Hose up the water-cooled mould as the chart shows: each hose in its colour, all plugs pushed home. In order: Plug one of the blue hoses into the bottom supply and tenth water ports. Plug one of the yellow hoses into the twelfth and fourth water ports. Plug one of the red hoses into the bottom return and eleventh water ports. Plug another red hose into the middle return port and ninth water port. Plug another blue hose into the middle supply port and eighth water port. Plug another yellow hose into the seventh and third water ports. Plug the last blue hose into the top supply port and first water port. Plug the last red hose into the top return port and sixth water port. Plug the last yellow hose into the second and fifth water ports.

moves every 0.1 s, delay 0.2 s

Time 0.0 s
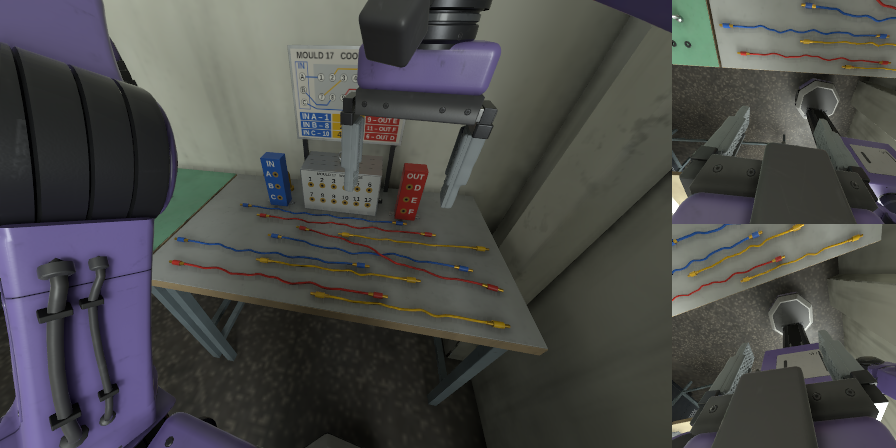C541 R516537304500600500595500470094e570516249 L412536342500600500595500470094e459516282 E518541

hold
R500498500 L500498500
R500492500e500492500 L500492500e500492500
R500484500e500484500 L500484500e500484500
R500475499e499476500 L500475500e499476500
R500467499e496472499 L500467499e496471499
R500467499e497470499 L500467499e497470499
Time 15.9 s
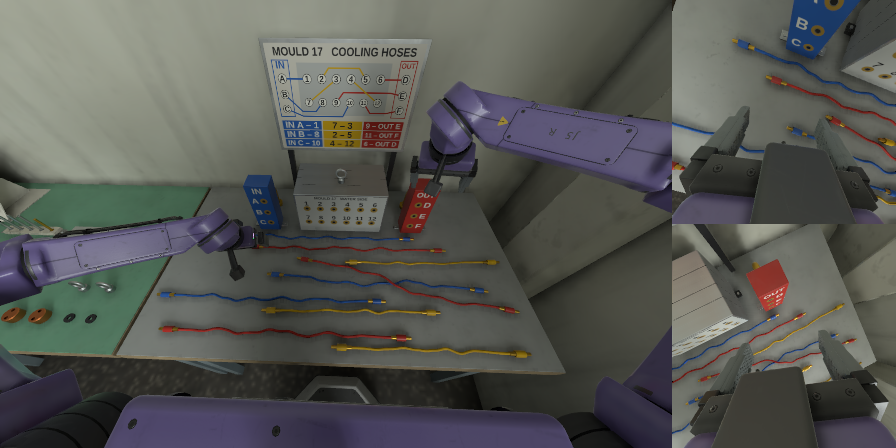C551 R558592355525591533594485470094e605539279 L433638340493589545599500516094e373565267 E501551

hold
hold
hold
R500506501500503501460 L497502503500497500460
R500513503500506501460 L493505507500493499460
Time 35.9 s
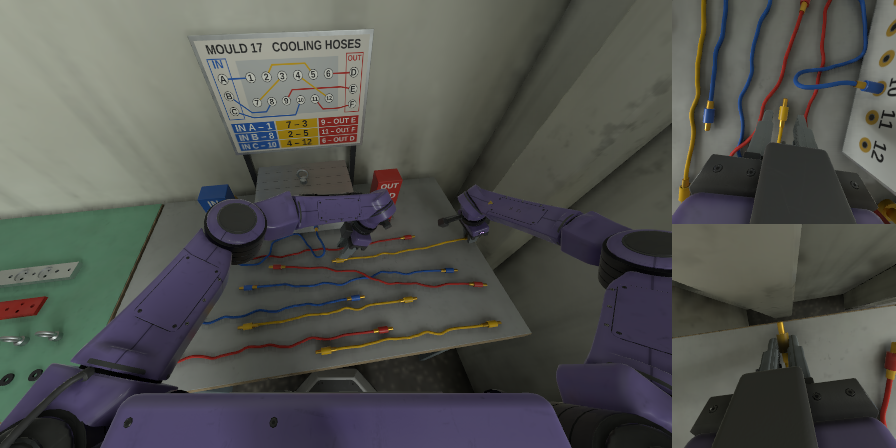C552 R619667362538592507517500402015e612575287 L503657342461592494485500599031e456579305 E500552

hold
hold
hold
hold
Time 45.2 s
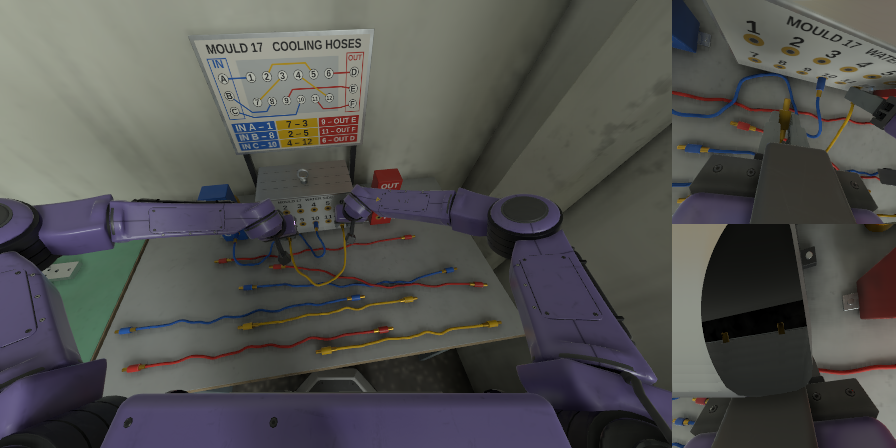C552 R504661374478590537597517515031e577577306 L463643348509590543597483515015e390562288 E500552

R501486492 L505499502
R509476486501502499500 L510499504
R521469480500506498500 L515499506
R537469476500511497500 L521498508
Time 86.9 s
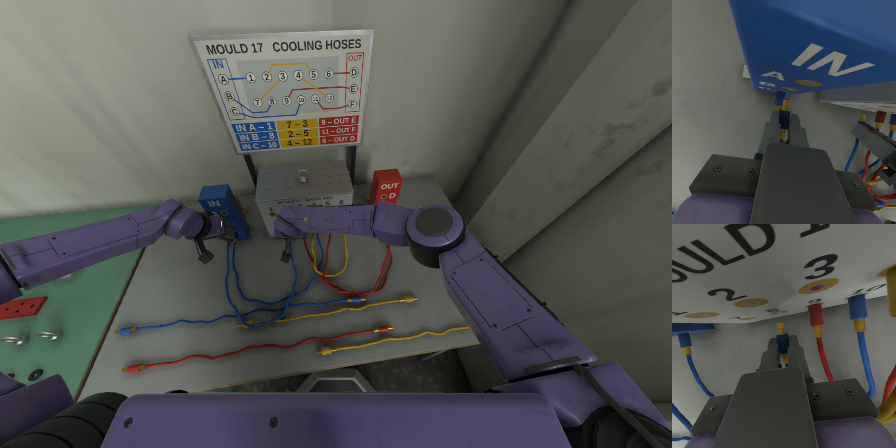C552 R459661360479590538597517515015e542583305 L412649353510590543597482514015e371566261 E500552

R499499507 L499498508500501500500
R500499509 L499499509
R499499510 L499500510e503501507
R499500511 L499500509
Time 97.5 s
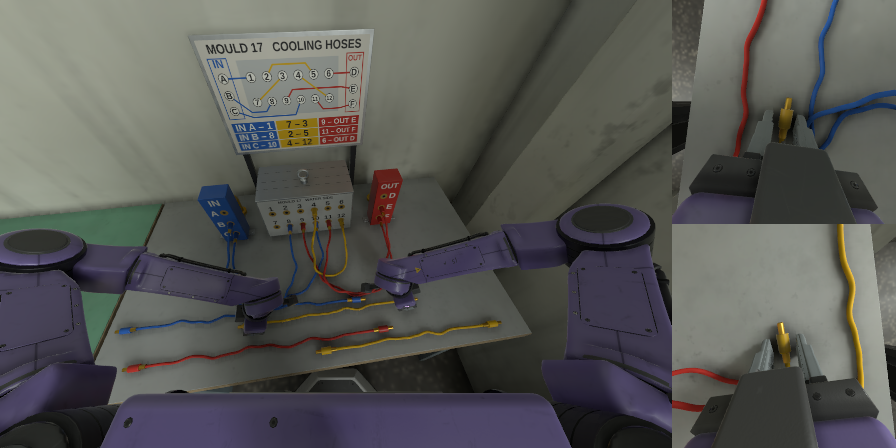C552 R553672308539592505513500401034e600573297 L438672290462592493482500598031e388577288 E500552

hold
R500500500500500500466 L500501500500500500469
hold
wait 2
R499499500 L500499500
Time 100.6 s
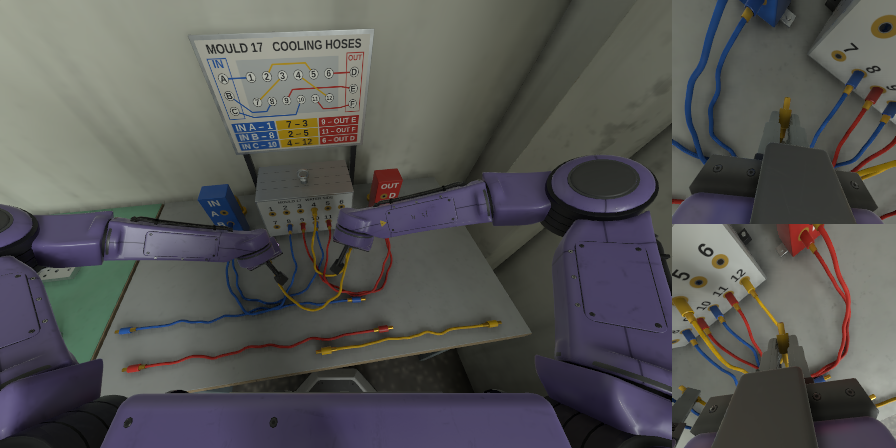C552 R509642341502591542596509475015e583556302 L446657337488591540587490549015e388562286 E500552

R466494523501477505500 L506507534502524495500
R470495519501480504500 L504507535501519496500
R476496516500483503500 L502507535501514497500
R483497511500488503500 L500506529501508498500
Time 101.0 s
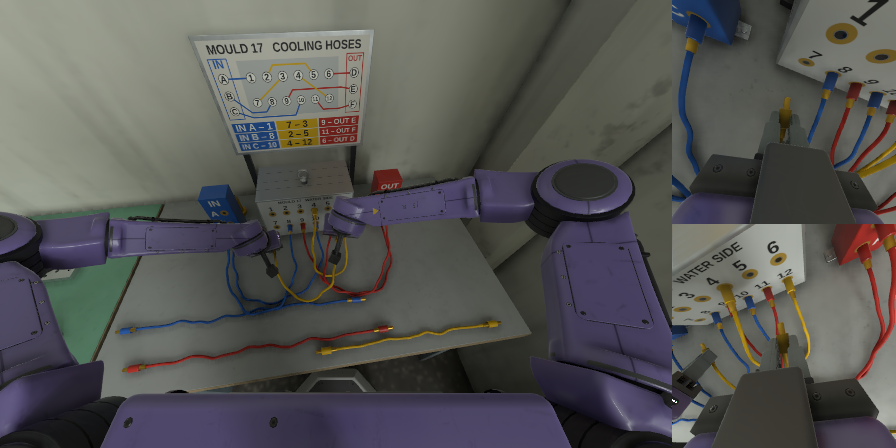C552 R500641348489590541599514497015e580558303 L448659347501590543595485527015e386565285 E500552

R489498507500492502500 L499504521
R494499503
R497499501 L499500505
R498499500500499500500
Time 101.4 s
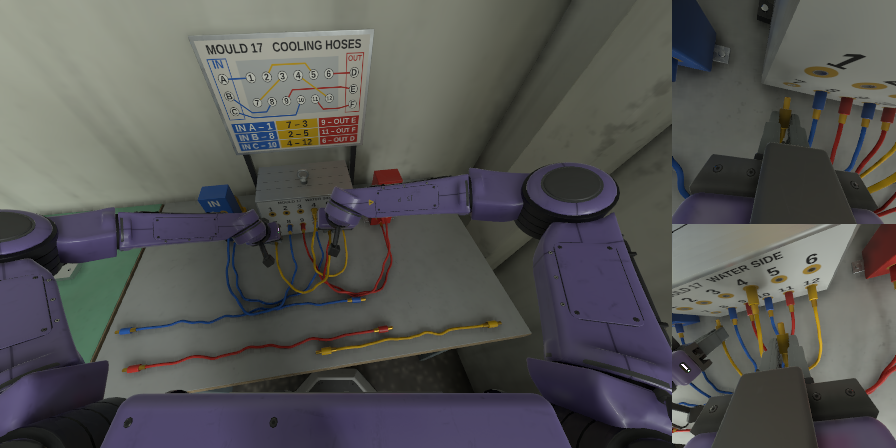C552 R493640352480590539598517513015e578560304 L448661356509590543597483515015e388567287 E500552

hold
R500500500
hold
hold
L501499502499501500500
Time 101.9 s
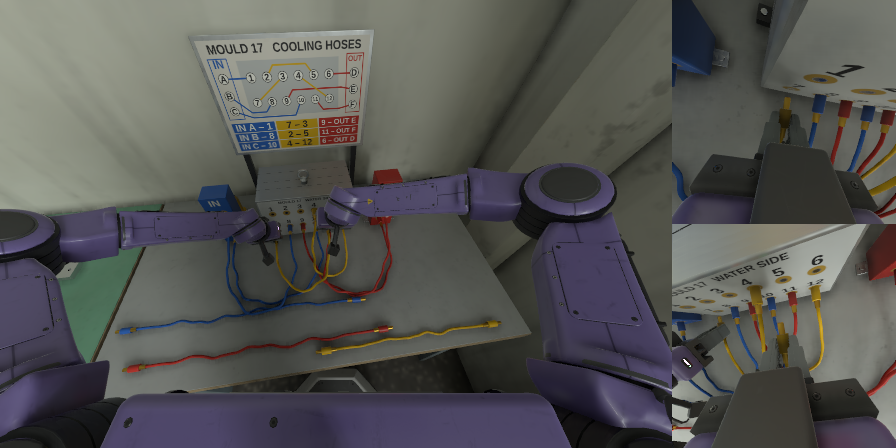C552 R492640353479590539597517515015e578561305 L448661358509589544597483515015e389567288 E500552

L501499504
L501498506498501500500
L500499506
L499499506499501500500
L499500506
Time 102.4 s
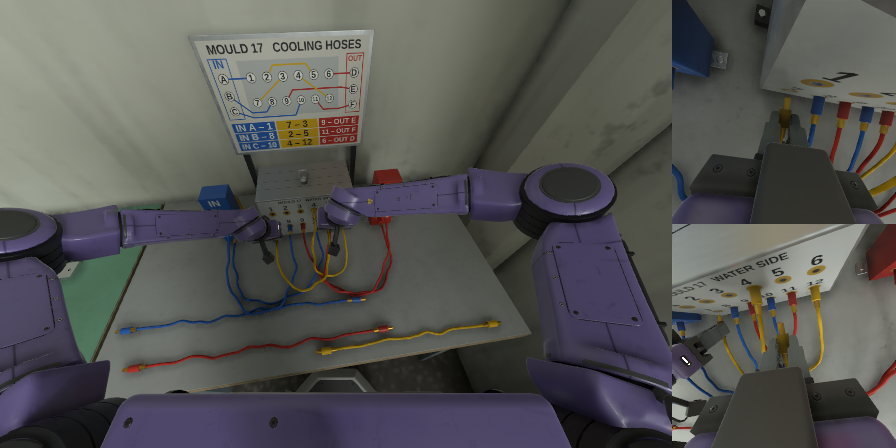C552 R492640353479590539597517515015e578561305 L448661359510590543597483514015e389567288 E500552

L499500508
L499500509
L499499511
L498499513
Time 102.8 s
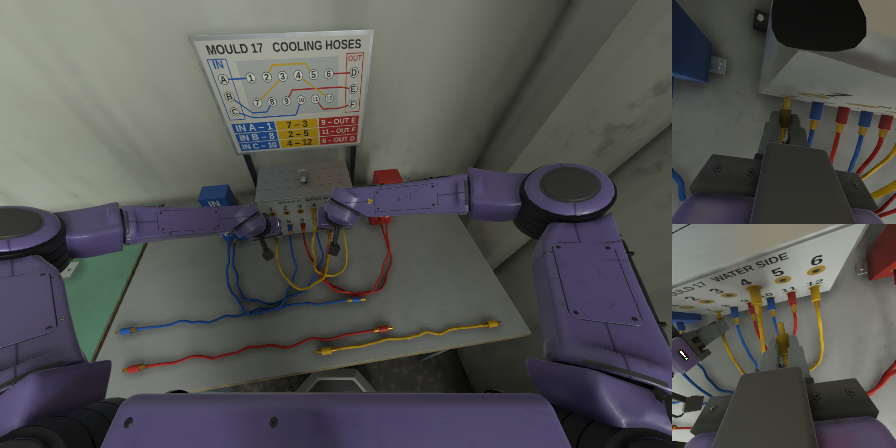C552 R492640353479590539597517515015e578561305 L448661361510590542598483514015e390567289 E500552

L498500513
L498500513
L499500511
L498500513
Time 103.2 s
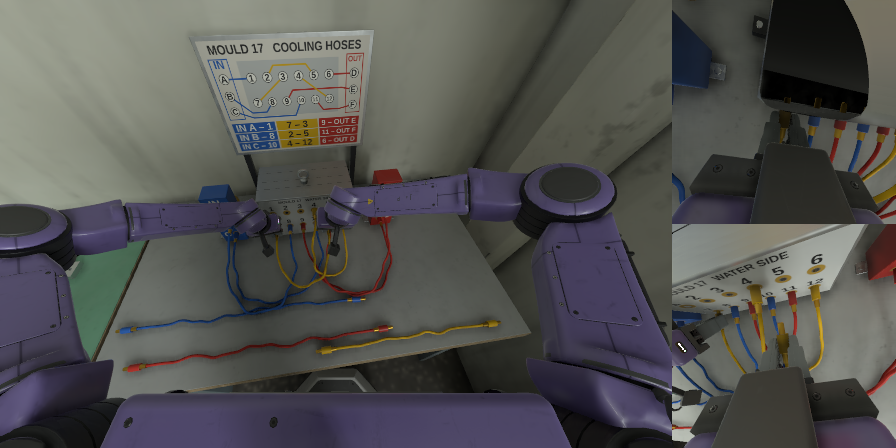C552 R492640353479590539597517515015e578561305 L447661363510591541598483514015e391567291 E500552

L498500514
L498500515
hold
hold
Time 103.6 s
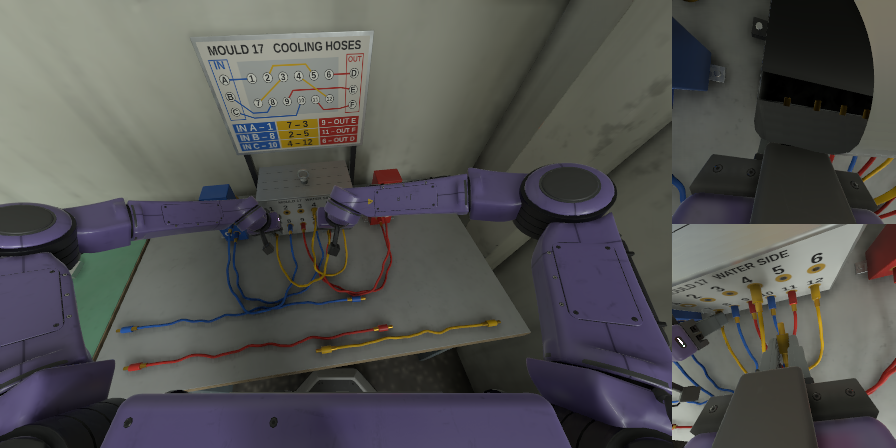C552 R492639353479590539597517515015e578561306 L447661365510591540598483514015e392567292 E500552

L499500507
L500500503
L500500501
L501500499
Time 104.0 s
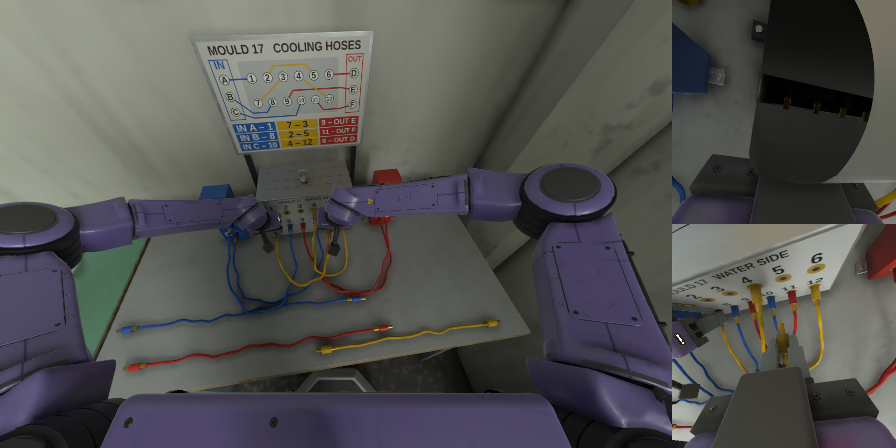C552 R492639353479590539597517515015e578561306 L447661366510591540598483514015e393567292 E500552

hold
L501500501
L501500502
hold
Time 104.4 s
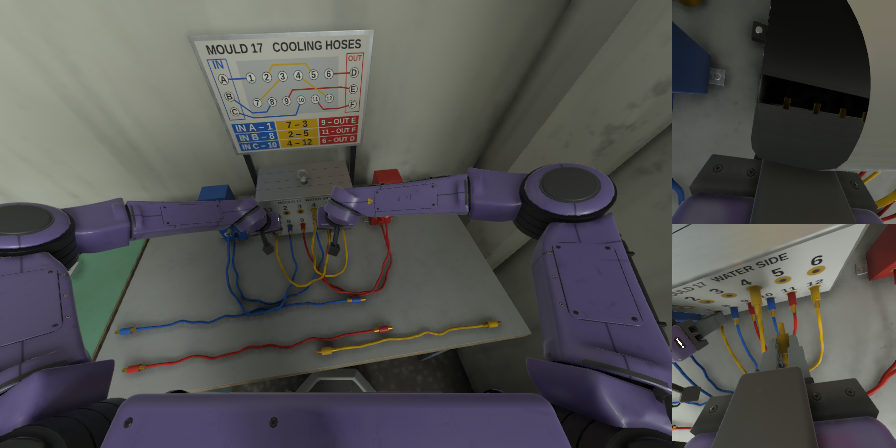C552 R492640353479590539597517515015e578561305 L447661365510591541598483514015e392567290 E500552

hold
hold
L500500502500500500516
hold
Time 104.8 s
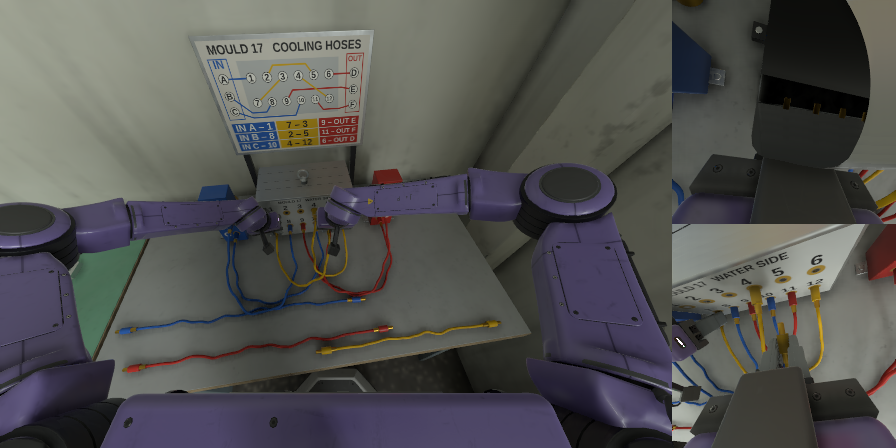C552 R492640353479590539597517515015e578561305 L447661365510590541598483514015e392567291 E500552

hold
hold
R500499500 L500499498
R498496500e501502500 L501492495
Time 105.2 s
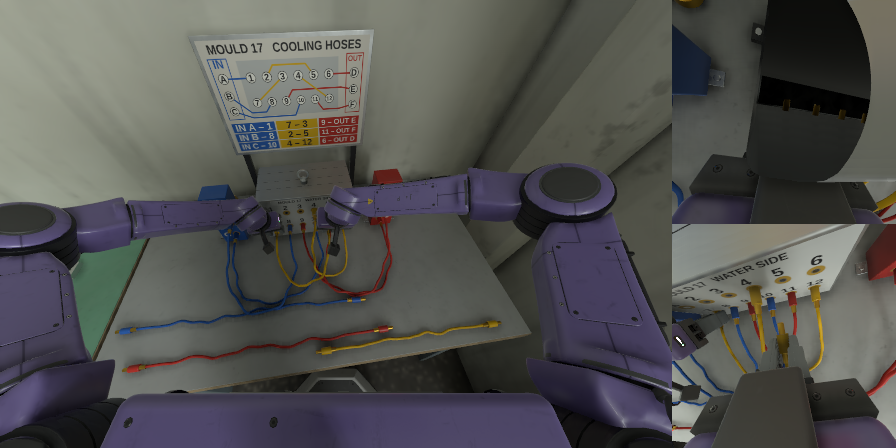C552 R492640353479590539597517515015e578561305 L447661365510591541598483514031e392567291 E500552

R495492500 L500483490
R491487501 L496473483500498500500
R487483501 L488467476500495501500e479484477
R481480501 L474466469500489502500e473485469
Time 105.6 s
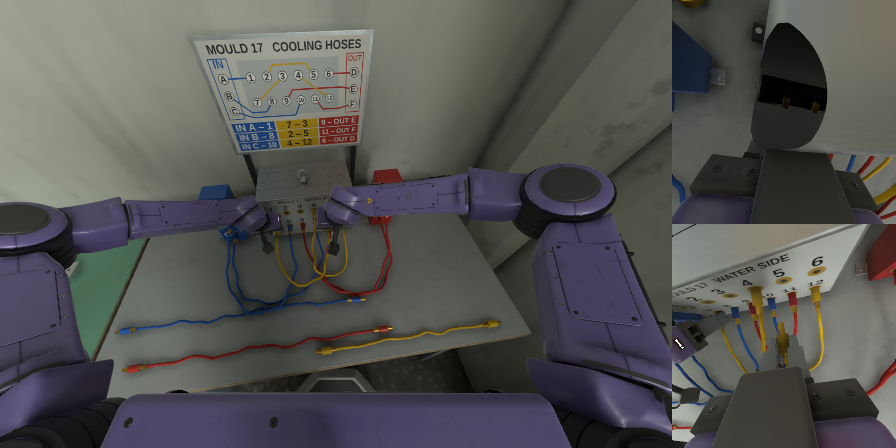C552 R492639353479590539597517515015e578561305 L447659364510590541598483514031e391566290 E500552

R475480501 L460469465499485504500e469487462
R468486503 L450473462498481505500
R465495504 L445476461498479505500
R465508504 L443479460497478505500
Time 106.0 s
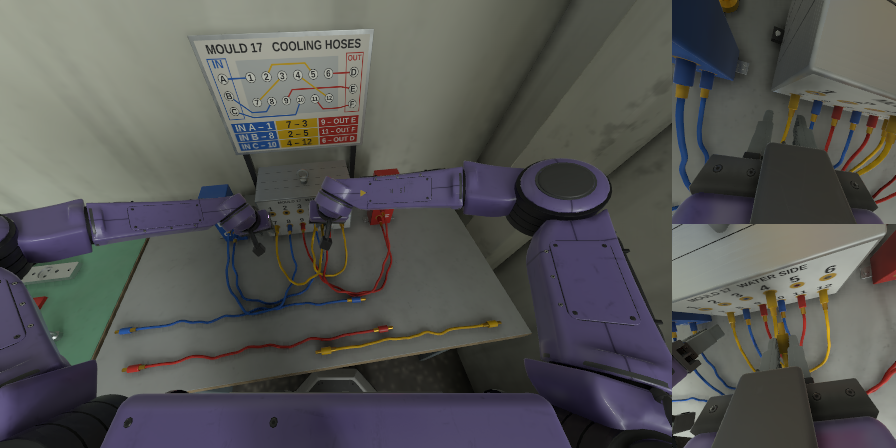C552 R487633353479590539597517515015e574559305 L441649356505590542596485523031e384561281 E500552

R469519503 L442482459497478505500
R476526504 L441487458496478505500
R482527506 L441492457496477505500
R487523510 L441496457496478505500
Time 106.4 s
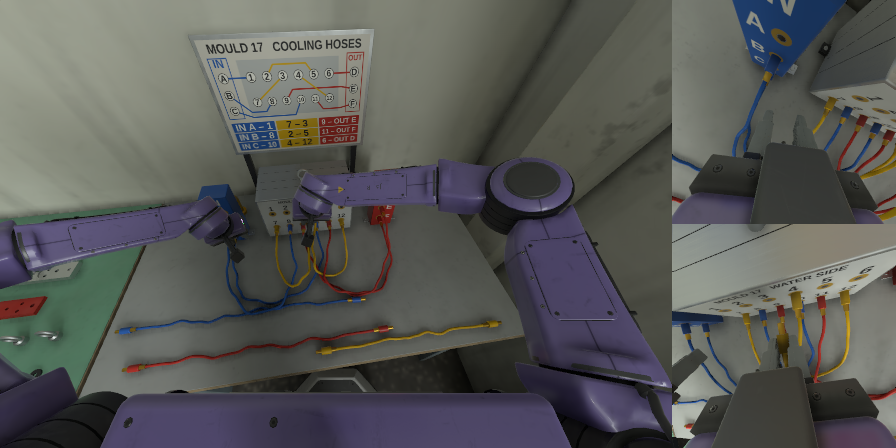C552 R476634354479590538598517514015e564560307 L423641344491591540589490544031e374560266 E500552

R491518513 L444498458496479505500
R494512513 L452500463496482504500
R496506511 L462501469497484503500
R499503509 L472502478497488502500e498533471
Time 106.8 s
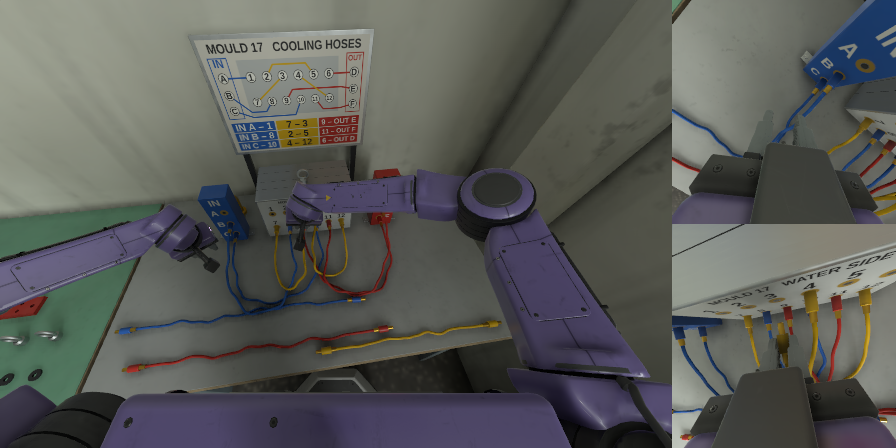C552 R471642357479590539598517514015e557566307 L405639331478592533577495563031e366569248 E500552

R500501507 L481501485498492502500
L489501491
R500501502
hold
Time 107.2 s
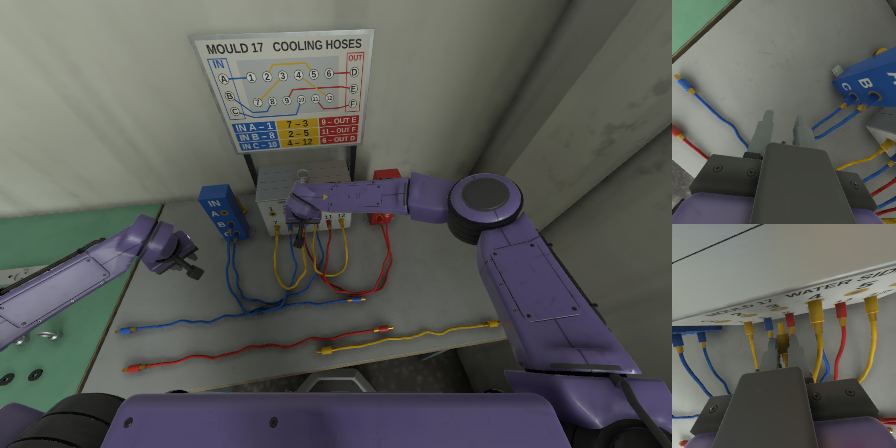C552 R470643360479590539598517515015e556568308 L395639323473592528568498573031e366582237 E500552

hold
hold
hold
R500499503
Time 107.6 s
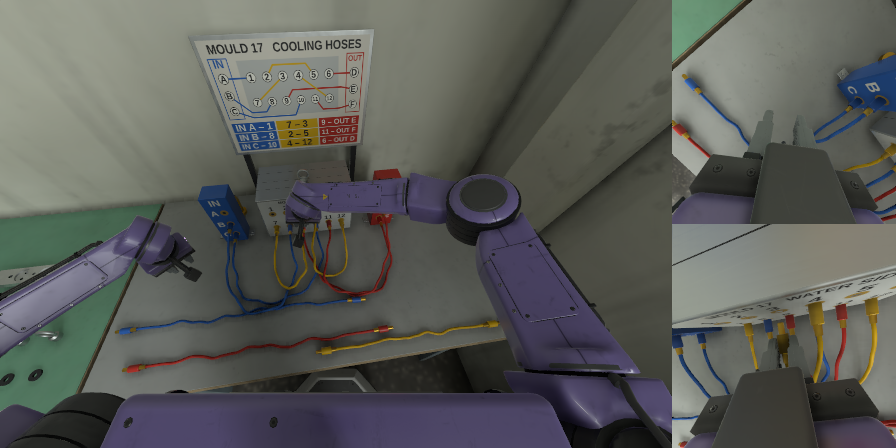C552 R470644361479590539597517515015e555568308 L393640321471592526566500575031e366583235 E500552

R500499505499499500500
R500499507
R500500508
R500500508
R500500508
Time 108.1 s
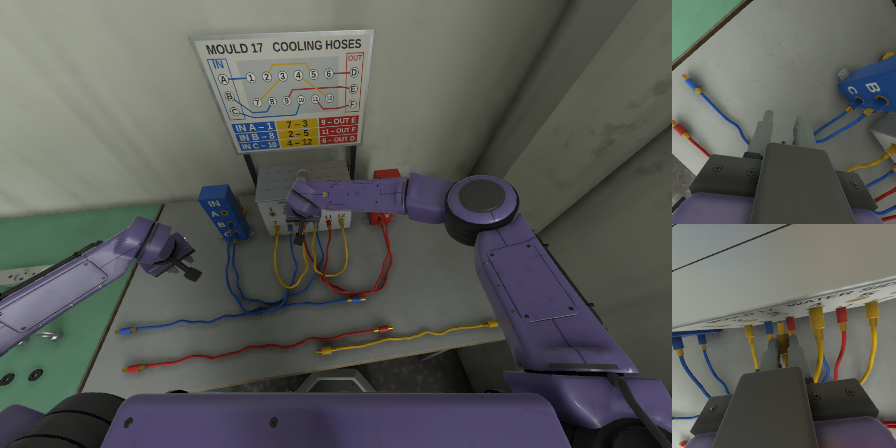C552 R470644362479590538597517515015e555569308 L393640321471592526566500575031e365583236 E500552

R499499508
R499499510
R498499510
R498500512
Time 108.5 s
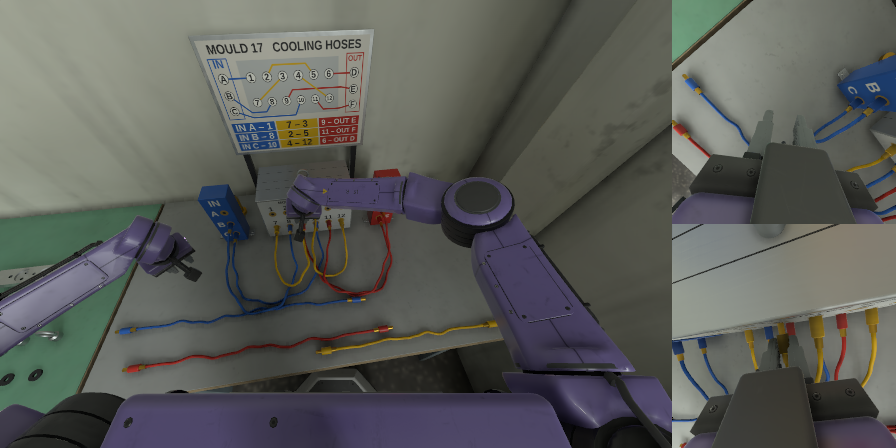C552 R470644365478590538597517515015e554570308 L393640321471592526566500575031e365583236 E500552

R498500512
R498500513
R498500511
R498500513
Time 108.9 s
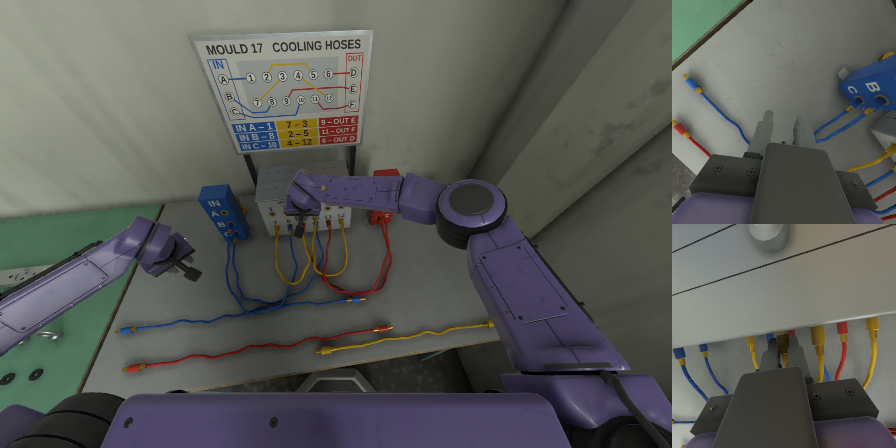C552 R470643367479590537597517515015e552571308 L393639322471592526566500575031e365583236 E500552

R498501514 L499501502
R497501515
hold
R498500510
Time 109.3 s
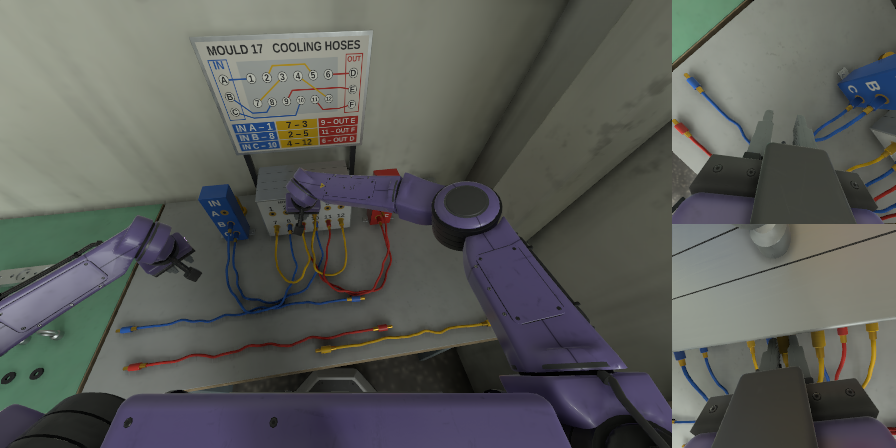C552 R469643370479591536597517515015e550572309 L393639322471592527566500575031e365584237 E500552

R499500507
R499500504502500501500
R500500501
R500500499
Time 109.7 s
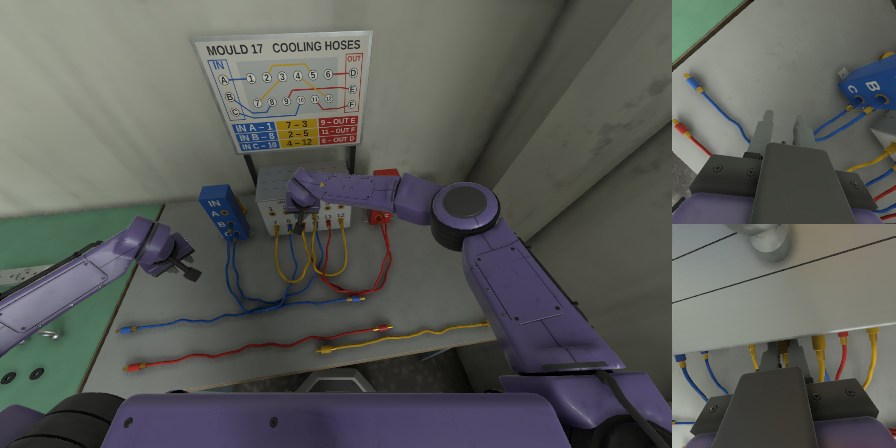C552 R469643370479591536597517515015e549572308 L393639322471592526566500575031e365584237 E500552

R500500500
R499500501
R499500502
hold
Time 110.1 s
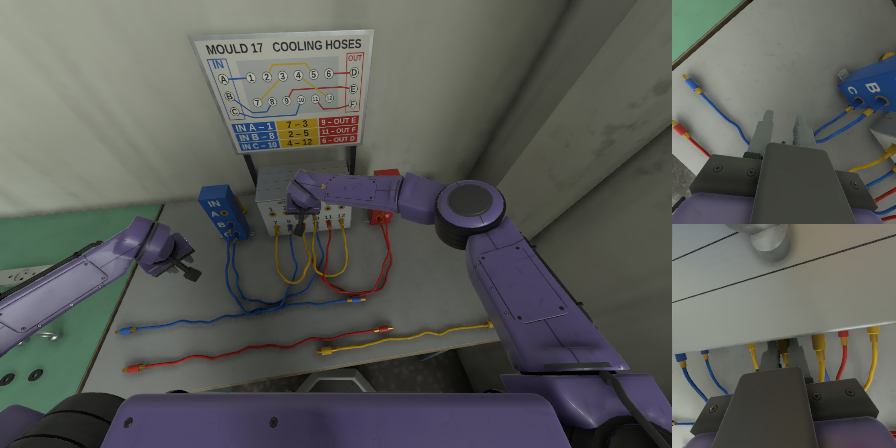C552 R470643368478590537597517515015e551571307 L393639321471592526566500575031e365584235 E500552

hold
hold
R500500502500500500516 L500500501500500500503
hold
hold
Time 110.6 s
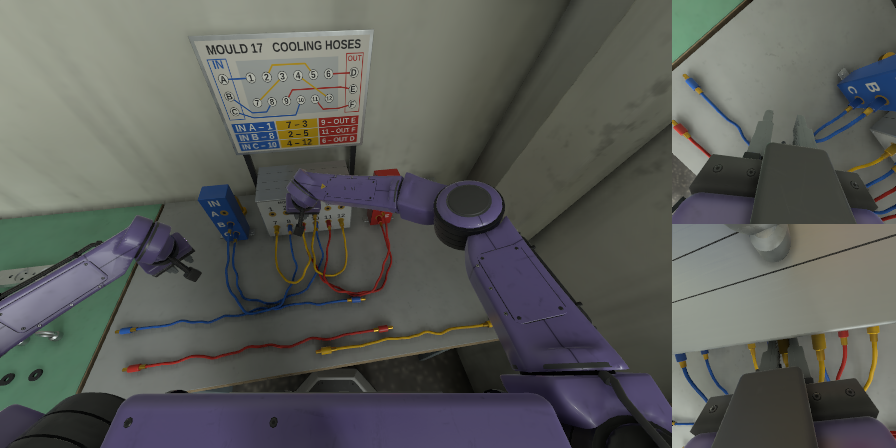C552 R469643369478590537597517515015e551571308 L393639321471592526566500575031e365584236 E500552

L500500500
R500499498
R501491494 L498500499500498500500
R502482489500501500500 L496501498500497500500
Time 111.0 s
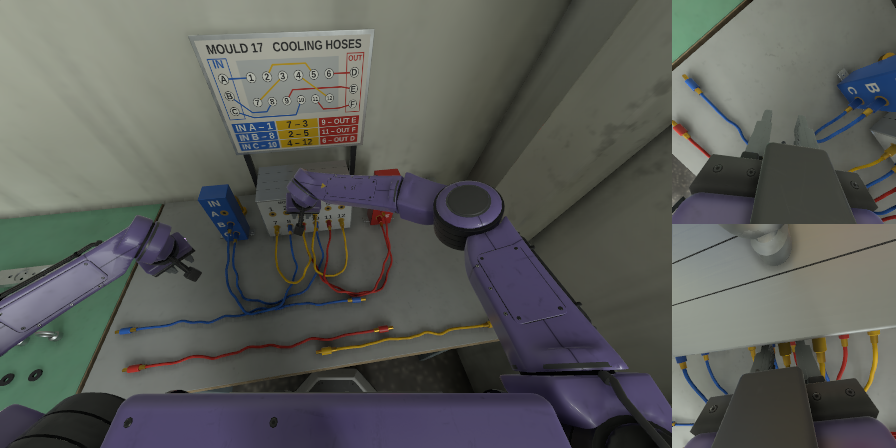C552 R469644369478590537597517515031e551571307 L393639321471592526566500575034e366583235 E500552

R507475481500505500500 L494502497500495500500
R513472474500510499500 L492503496500494500500
R520479469500515498500 L489503495500492500500
R525487466500520497500 L487503494500491500500
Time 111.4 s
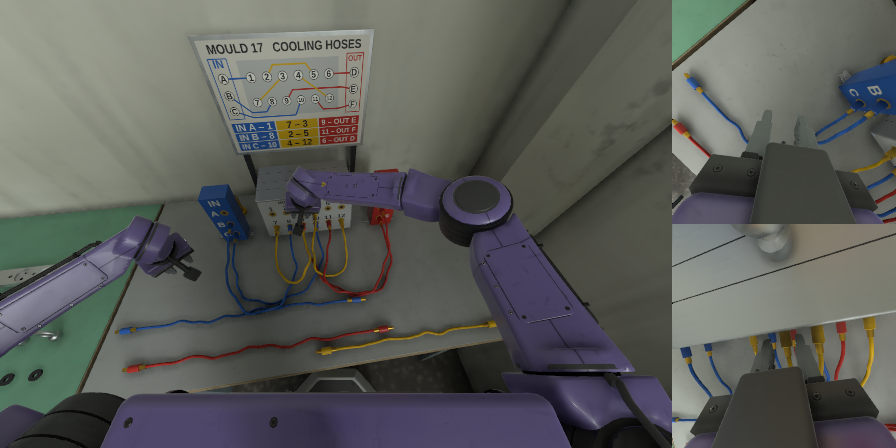C552 R470639366479590538598517514031e553568307 L392640321470592525564500576034e366584235 E500552

R527495466500523497500 L484504493500489500500
R528499466500525497500 L483505492500488500500
R529501466499526497500 L482506492500488500500
R529501465499526497500 L482506491500487500500
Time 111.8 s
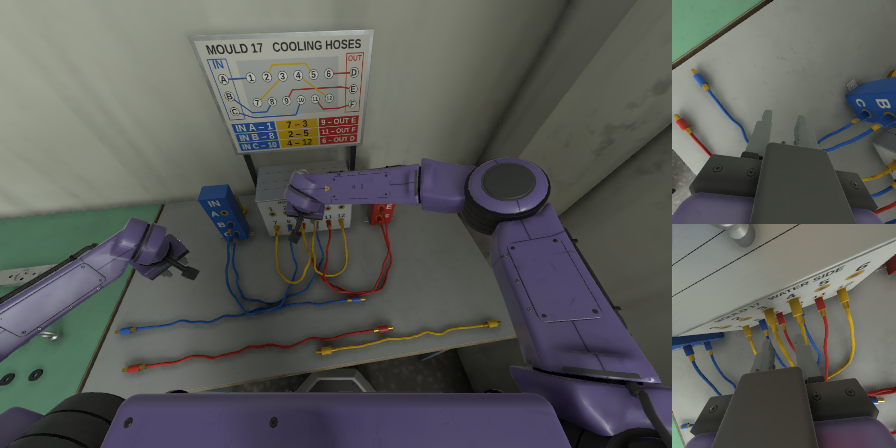C552 R476634356488590541599515496031e558559306 L388641320468592523557500582034e366586233 E500552

R530500465499526497500e506487496 L482505492500487500500
R530500465499526497500e506490497 L482505491500487500500
R530500465498526497500e506491497 L482505492500487500500
R529501465498526498500 L481505492499487501500
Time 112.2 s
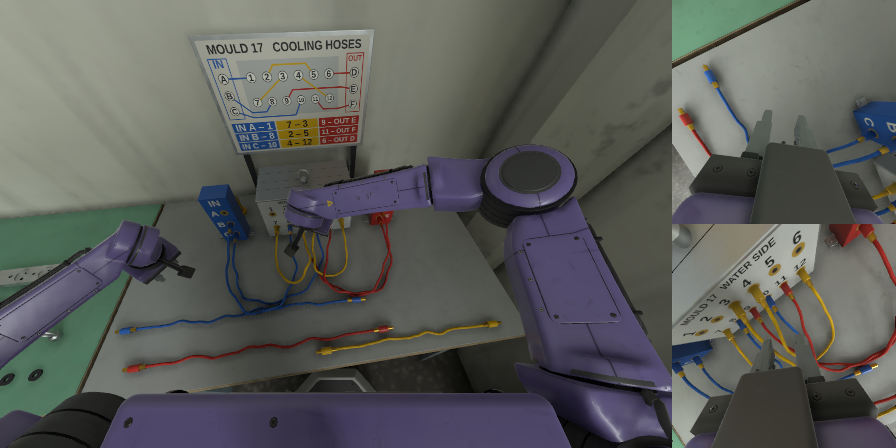C552 R485634346501591542594513469031e561554305 L383643317466592518545499589034e366588231 E500552

R529501464498526498500 L482506492499487500500
R529501463498526498500 L482505492500487500500
R529500463498526497500 L482505491500487500500
R528500463497526497500 L482505491500487501500
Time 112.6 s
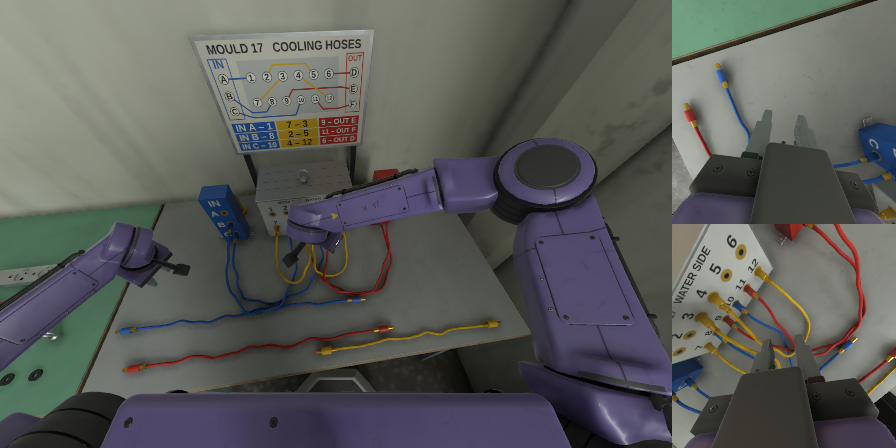C552 R494634335514591539583510445031e563551304 L377644314463592513533500595034e367590229 E500552

R527503465497526498500 L482505491500487501500
R524507467497526498500 L482505492500487500500
R521514472497526498500 L483505492500488500500
R517520478497526498500 L483505492500488500500
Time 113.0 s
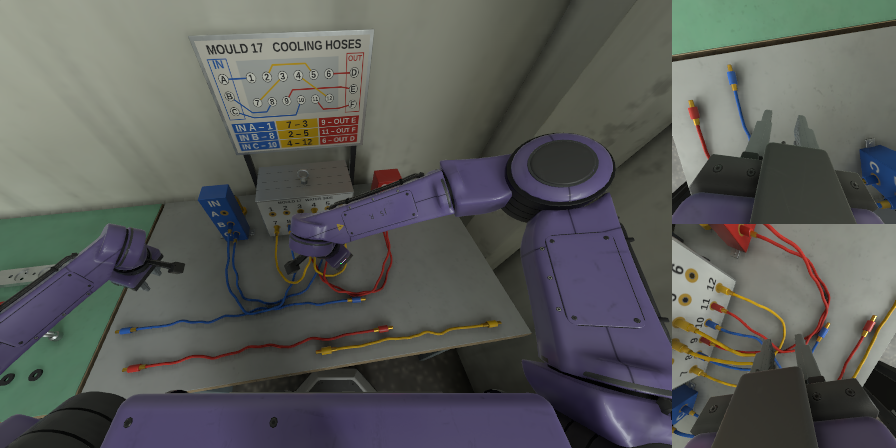C552 R503634324526592531565507424031e565549303 L371646312462592507519500598034e367591228 E500552

R512528483497526499500 L484505493500489500500
R509535487497526499500 L486505494500490500500
R506539490498525499500 L488504495500491500500
R505540492498525499500 L491503496500493500500
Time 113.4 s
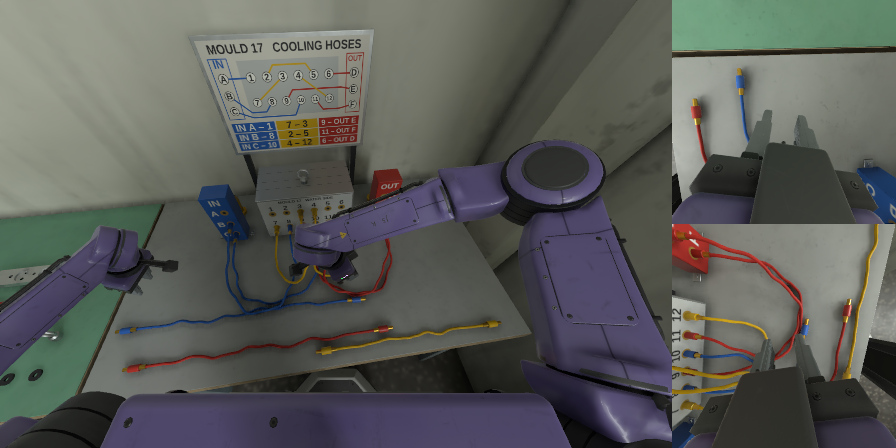C552 R509640316534592520541504409031e566553305 L366648309461592503506500600034e367592226 E500552

R504535493498522500500 L493502496500495500500
R503529494498518500500 L495501497500496500500
R502521496499513500500 L496501498
R501514497499508500500 L497500498500498501500
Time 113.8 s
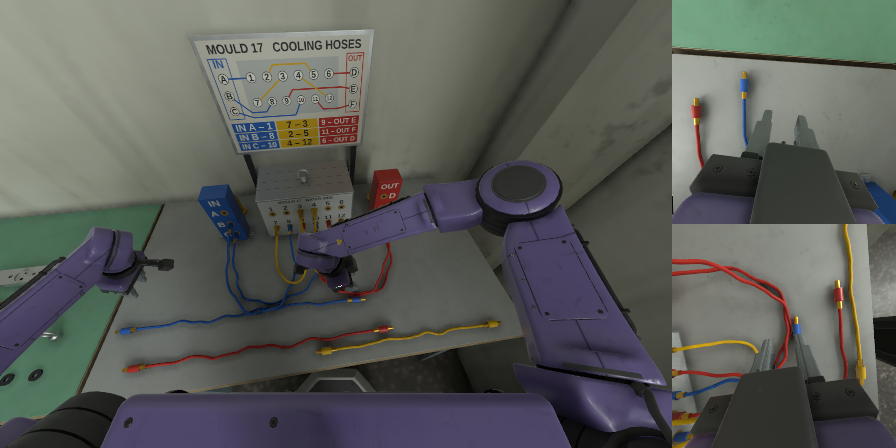C552 R510652313539592507515501401031e564563307 L362649308461592499497499600034e368592226 E500552

hold
R500504499 L499500499
hold
hold
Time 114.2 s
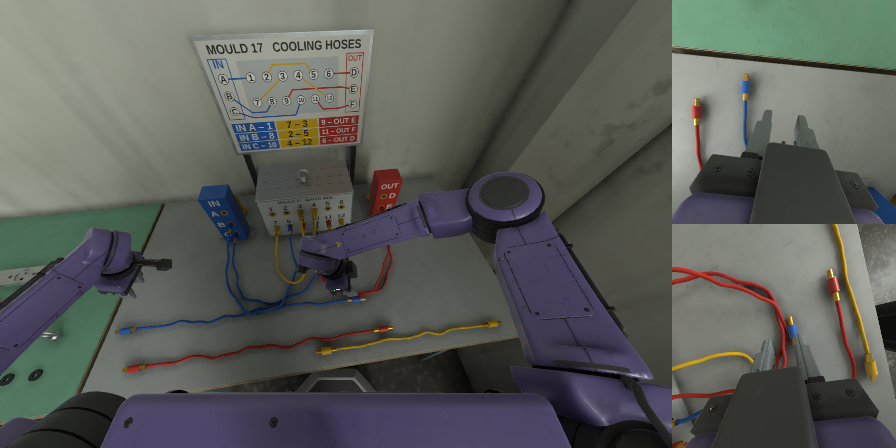C552 R511657312540592501503500400031e563567308 L361649307461592498495500600034e368592225 E500552

hold
B499500501
B496500511
B490500527
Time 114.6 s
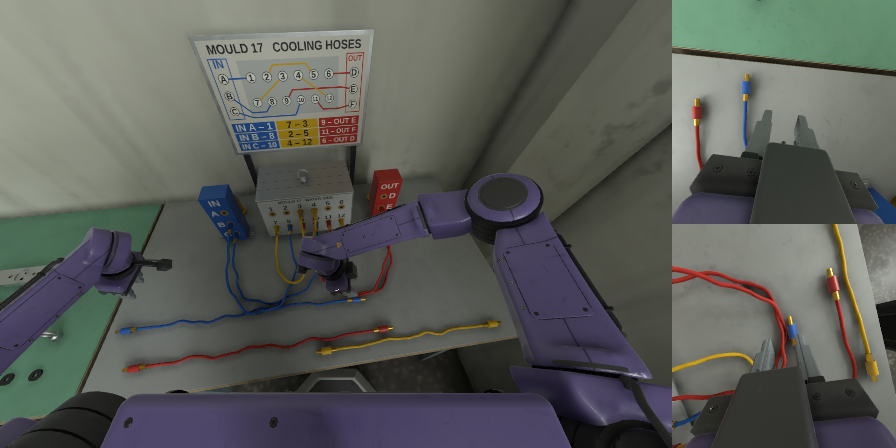C552 R511658312539592501503500400031e563568308 L361649307461592498495500600034e368592225 E500552

B485499539
L498500496500499499500 B485499540
B490500526
L500500501
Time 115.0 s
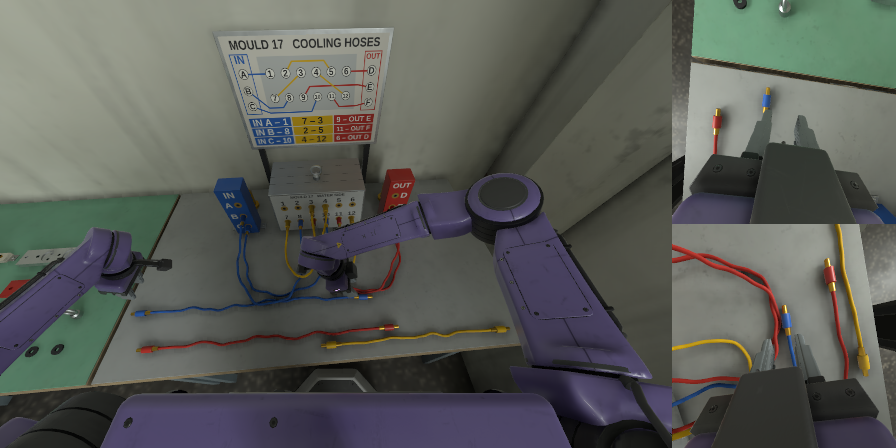C552 R511658312539592501503500400031e565568307 L361649307461592498495500600034e368592228 E500552

L503500505
hold
hold
hold
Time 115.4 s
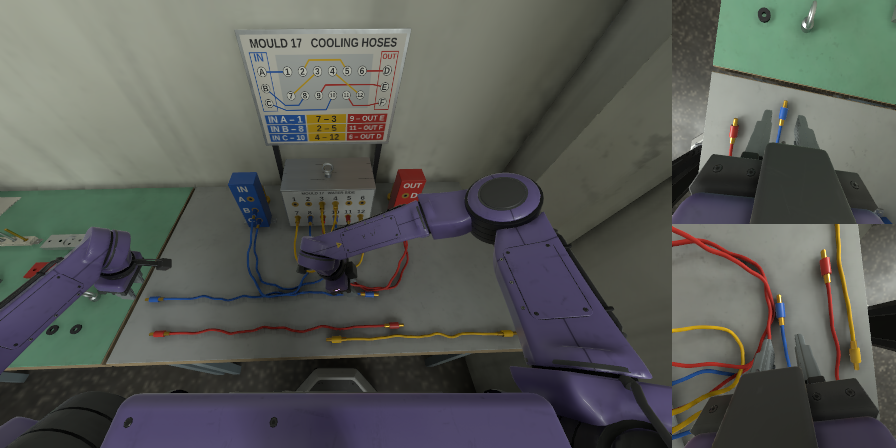C552 R511658312539592501503500400031e563568307 L361649307461592498494500600034e367592225 E500552

hold
L500500500500501500500
hold
hold
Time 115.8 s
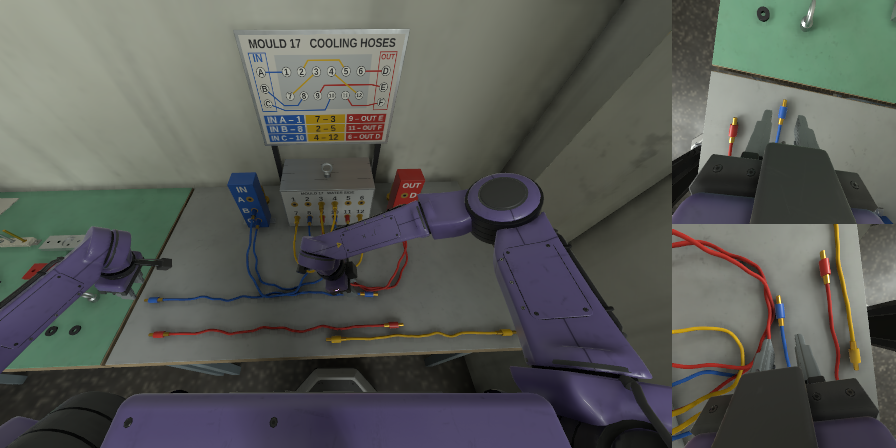C552 R511658312540592501503500400031e564568308 L361649307461592498494500600034e368592226 E500552

hold
R500499499
hold
hold
